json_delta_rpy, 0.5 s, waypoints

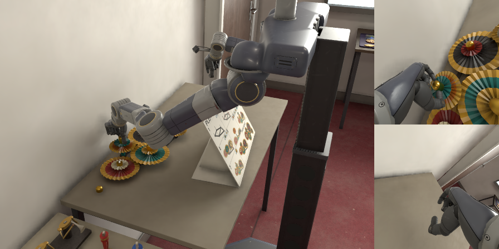R 438 -479 1000, -1 1 -100, 53 -85 -1, 22, tips 17 21 106, 17 73 107, 7 43 74, -10 40 66, -21 39 60. L 633 51 880, 0 0 -100, -78 63 1, 20, tips 18 -23 107, 17 -69 108, 6 -45 63, -10 -43 56, -22 -42 51. Base. Camera -149 1166 1735, 34 -79 -50, -92 -40 0

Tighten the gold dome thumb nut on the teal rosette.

{"right": {"position": {"x": 0.0, "y": -0.2, "z": 0.2}, "thumb": {"thumb_x": 0.1, "thumb_y": 0.0, "thumb_z": 0.0}, "index": {"index_x": 0.0, "index_y": -0.1, "index_z": 0.0}, "middle": {"middle_x": 0.0, "middle_y": 0.7, "middle_z": -0.6}, "ring": {"ring_x": 0.0, "ring_y": 0.1, "ring_z": -0.5}, "little": {"little_x": 0.2, "little_y": 0.0, "little_z": 0.1}}, "left": {"position": {"x": -1.9, "y": 0.7, "z": 0.1}, "rotation": {"roll": 0.1, "pitch": 0.0, "yaw": 42.5}, "grip": 0.20, "thumb": {"thumb_x": -1.0, "thumb_y": -0.6, "thumb_z": -1.0}, "index": {"index_x": 0.0, "index_y": -1.2, "index_z": 0.0}, "middle": {"middle_x": 0.0, "middle_y": 2.2, "middle_z": 10.7}, "ring": {"ring_x": 0.1, "ring_y": 2.5, "ring_z": 7.5}, "little": {"little_x": 0.4, "little_y": 1.6, "little_z": 6.0}}, "base": {"forward": -0.1, "left": -0.1, "turn_left": 0.0}}
